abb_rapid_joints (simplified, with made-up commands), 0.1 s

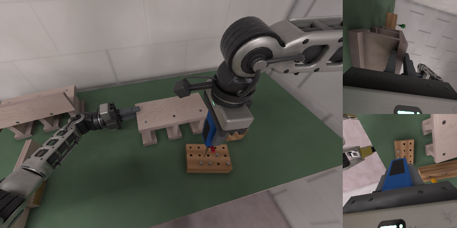R joints 98 38 -94 129 -84 87 -8, 313 -101 233, 1 0 -100, 99 14 1, 42. L joints 18 30 -23 71 -49 64 -13, 488 135 107, 30 -95 0, 0 0 100, 18. Torso joints 466. Base. Head 0 50. Camera 117 0 535, 64 1 -77, 1 -100 0
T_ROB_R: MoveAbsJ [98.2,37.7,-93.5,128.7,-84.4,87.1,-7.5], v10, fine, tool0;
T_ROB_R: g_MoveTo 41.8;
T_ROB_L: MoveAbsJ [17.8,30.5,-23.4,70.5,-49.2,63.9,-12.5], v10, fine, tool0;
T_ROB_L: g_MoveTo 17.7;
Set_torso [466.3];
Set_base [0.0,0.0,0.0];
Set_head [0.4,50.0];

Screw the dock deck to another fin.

T_ROB_R: MoveAbsJ [96.9,38.9,-94.9,129.9,-86.6,86.1,-8.4], v150, fine, tool0;
T_ROB_R: g_MoveTo 31.6;
T_ROB_L: MoveAbsJ [17.6,30.5,-23.4,70.2,-49.3,64.1,-12.8], v40, fine, tool0;
T_ROB_L: g_MoveTo 0.4;
Set_base [-0.1,0.0,0.0];
Set_head [0.6,50.0];
